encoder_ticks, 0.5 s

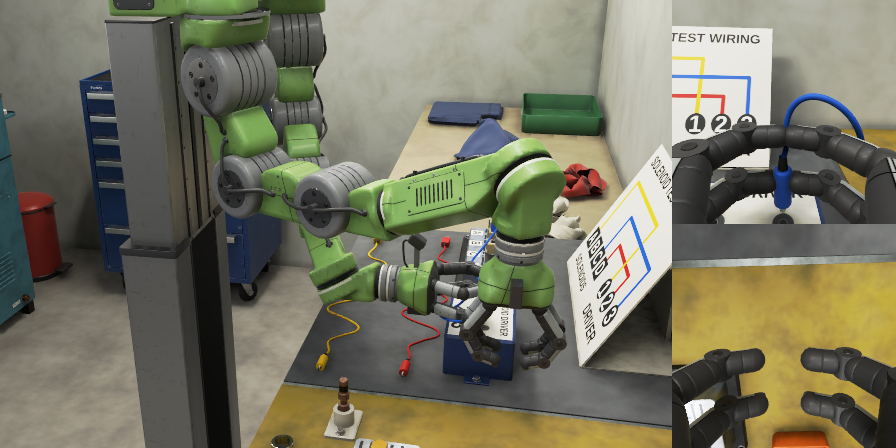R joints 29 15 65 34 63 -152 36, 528 -444 140, 0 0 -100, 100 -3 0, 24, tips 19 -20 130, 18 20 130, -18 20 130, -18 -20 130. L joints -68 1 46 36 65 77 -15, 505 -233 132, 100 -5 0, -5 -100 0, 0, tips 18 6 130, 18 -4 130, -18 -12 128, -18 11 128. Torso joints 753. Base. Camera 484 -1344 682, -19 91 -37, 98 20 -1
2375,2219,2789,2437,2767,323,2457,24,19,-20,130,18,20,130,-18,20,130,-18,-20,130,1279,2063,2574,2463,2792,2921,1877,0,18,6,130,18,-4,130,-18,-12,128,-18,11,128,753,0,0,2048

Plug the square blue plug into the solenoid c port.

2376,2220,2805,2424,2777,312,2466,24,19,-20,131,18,20,130,-18,20,130,-18,-20,130,1281,2081,2542,2462,2785,2921,1895,0,18,-16,111,18,27,100,-18,20,103,-18,-20,103,747,0,0,2048
